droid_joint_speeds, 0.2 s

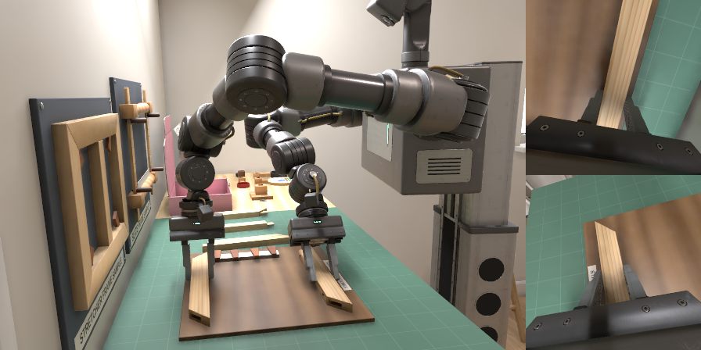R joints 83 -15 -105 98 -38 -17 -84, 312 262 27, -8 64 -76, 99 13 0, 35. L joints 104 15 -127 87 -67 12 77, 566 225 25, -2 17 -98, 99 13 0, 35. Torso joints 703. Base. Camera 434 1032 388, -1 -98 -19, -100 1 -3

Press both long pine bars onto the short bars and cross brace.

[0.00, 0.00, 0.00, 0.00, 0.00, 0.00, 0.00, 1.00, 0.00, -0.03, -0.01, -0.03, -0.02, 0.02, 0.00, 0.77, 0.000, 0.000, 0.000, 0.00]
